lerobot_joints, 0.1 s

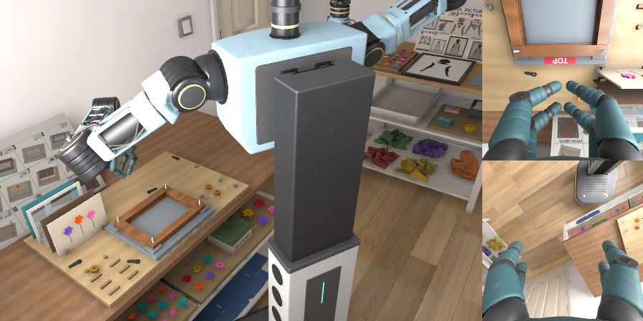R joints 20 115 -13 126 -66 83 118, 341 -369 425, 0 0 -100, 0 100 0, 112, tips 19 -66 131, 19 66 131, -19 66 131, -19 -66 131. L joints 12 59 -25 101 59 -87 -41, 418 372 166, 0 0 -100, -45 89 0, 5, tips 19 12 129, 19 -9 129, -19 -9 129, -19 10 129. Torso joints 830. Base. Camera -734 470 904, 76 -34 -55, -43 -90 -4
{"right_j1.pos": 19.8, "right_j2.pos": 114.9, "right_j3.pos": -12.8, "right_j4.pos": 126.3, "right_j5.pos": -66.0, "right_j6.pos": 83.0, "right_j7.pos": 117.7, "right_grip.pos": 100, "right_thumb_x.pos": 18.6, "right_thumb_y.pos": -65.9, "right_thumb_z.pos": 131.1, "right_index_x.pos": 18.6, "right_index_y.pos": 65.8, "right_index_z.pos": 131.2, "right_middle_x.pos": -18.6, "right_middle_y.pos": 65.8, "right_middle_z.pos": 131.2, "right_ring_x.pos": -18.6, "right_ring_y.pos": -65.8, "right_ring_z.pos": 131.2, "left_j1.pos": 12.5, "left_j2.pos": 59.4, "left_j3.pos": -24.7, "left_j4.pos": 101.4, "left_j5.pos": 59.0, "left_j6.pos": -86.8, "left_j7.pos": -40.9, "left_grip.pos": 5, "left_thumb_x.pos": 18.8, "left_thumb_y.pos": 12.3, "left_thumb_z.pos": 129.5, "left_index_x.pos": 18.6, "left_index_y.pos": -9.1, "left_index_z.pos": 128.7, "left_middle_x.pos": -18.6, "left_middle_y.pos": -9.1, "left_middle_z.pos": 128.8, "left_ring_x.pos": -18.6, "left_ring_y.pos": 9.6, "left_ring_z.pos": 128.7, "t1.pos": 830.1, "forward.pos": 0.0, "left.pos": 0.0, "turn_left.pos": 0.0}

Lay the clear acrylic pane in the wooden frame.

{"right_j1.pos": 19.7, "right_j2.pos": 114.9, "right_j3.pos": -12.7, "right_j4.pos": 126.3, "right_j5.pos": -66.0, "right_j6.pos": 83.1, "right_j7.pos": 117.7, "right_grip.pos": 100, "right_thumb_x.pos": 18.6, "right_thumb_y.pos": -65.8, "right_thumb_z.pos": 131.2, "right_index_x.pos": 18.6, "right_index_y.pos": 65.7, "right_index_z.pos": 131.2, "right_middle_x.pos": -18.6, "right_middle_y.pos": 65.7, "right_middle_z.pos": 131.2, "right_ring_x.pos": -18.6, "right_ring_y.pos": -65.7, "right_ring_z.pos": 131.2, "left_j1.pos": 17.5, "left_j2.pos": 61.6, "left_j3.pos": -28.3, "left_j4.pos": 96.1, "left_j5.pos": 62.4, "left_j6.pos": -85.3, "left_j7.pos": -75.0, "left_grip.pos": 12, "left_thumb_x.pos": 18.8, "left_thumb_y.pos": 15.0, "left_thumb_z.pos": 130.6, "left_index_x.pos": 18.6, "left_index_y.pos": -14.7, "left_index_z.pos": 130.9, "left_middle_x.pos": -18.6, "left_middle_y.pos": -14.6, "left_middle_z.pos": 131.0, "left_ring_x.pos": -18.6, "left_ring_y.pos": 15.3, "left_ring_z.pos": 130.9, "t1.pos": 830.1, "forward.pos": -0.1, "left.pos": 0.1, "turn_left.pos": 0.0}
